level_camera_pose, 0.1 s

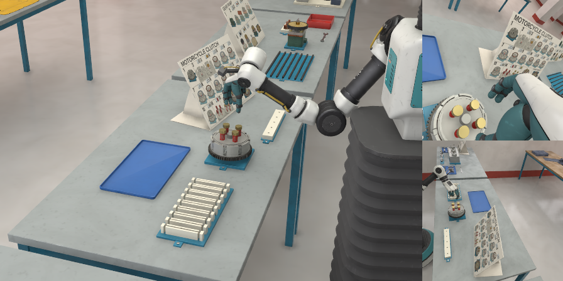R 85 836 1851, 0 100 0, -41 0 91, 60, tips 16 9 124, 24 84 125, 7 85 125, -10 40 66, -21 39 59. Base. Camera 1054, 0 47 88, 100 -1 0
R521709713500600500459500591060t500500500i500500500m500500500r500500500l500500500 B500500500

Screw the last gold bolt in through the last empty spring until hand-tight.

R522706711500600500451500587060l499500500
